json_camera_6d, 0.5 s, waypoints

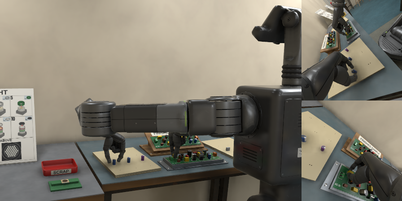R 95 217 1336, -6 97 22, -34 -23 91, 0, tips 15 36 124, 16 54 126, 7 45 63, -10 43 56, -22 42 51. L -140 225 1257, -6 98 19, -87 4 -49, 12, tips 15 -28 124, 15 -65 126, 6 -44 74, -10 -40 66, -21 -39 60. Camera 1301, 6 -98 -19
{"right": {"position": [0.095, 0.217, 1.336], "rotation": [-0.940, 0.018, -0.341, -0.336, -0.231, 0.913], "gripper": 0.000, "thumb": [0.015, 0.036, 0.124], "index": [0.016, 0.054, 0.126], "middle": [0.007, 0.045, 0.063], "ring": [-0.010, 0.043, 0.056], "little": [-0.022, 0.042, 0.051]}, "left": {"position": [-0.140, 0.225, 1.257], "rotation": [0.485, 0.195, -0.853, -0.873, 0.044, -0.486], "gripper": 0.012, "thumb": [0.015, -0.028, 0.124], "index": [0.015, -0.065, 0.126], "middle": [0.006, -0.044, 0.074], "ring": [-0.010, -0.040, 0.066], "little": [-0.021, -0.039, 0.060]}}

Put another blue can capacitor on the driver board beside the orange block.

{"right": {"position": [0.095, 0.220, 1.336], "rotation": [-0.940, 0.018, -0.341, -0.336, -0.231, 0.913], "gripper": 0.000, "thumb": [0.018, 0.053, 0.118], "index": [0.019, 0.037, 0.118], "middle": [0.007, 0.045, 0.063], "ring": [-0.010, 0.043, 0.056], "little": [-0.021, 0.042, 0.050]}, "left": {"position": [-0.140, 0.225, 1.257], "rotation": [0.485, 0.196, -0.853, -0.873, 0.044, -0.486], "gripper": 0.012, "thumb": [0.015, -0.028, 0.124], "index": [0.014, -0.066, 0.126], "middle": [0.006, -0.044, 0.074], "ring": [-0.010, -0.040, 0.066], "little": [-0.021, -0.039, 0.060]}}
